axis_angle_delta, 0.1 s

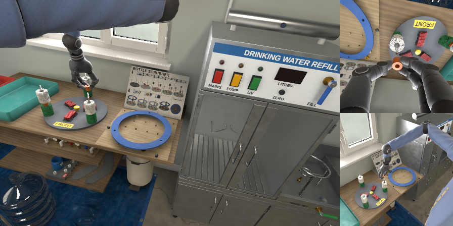R 767 -210 257, 27 -3 -96, 12 99 0, 14, tips 0 -20 176, 15 18 178, -15 17 178. Base. Camera -155 -596 760, 82 -8 -57, -1 -99 11

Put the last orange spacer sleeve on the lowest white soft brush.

position: -1.4 0.0 0.3; rotation: -0.14 0.24 -0.96 3.6; gripper: 0.0; thumb: 0.0 0.9 -0.3; index: 0.0 -0.8 -0.3; middle: 0.0 -0.7 -0.2
base: 0.0 0.0 0.0
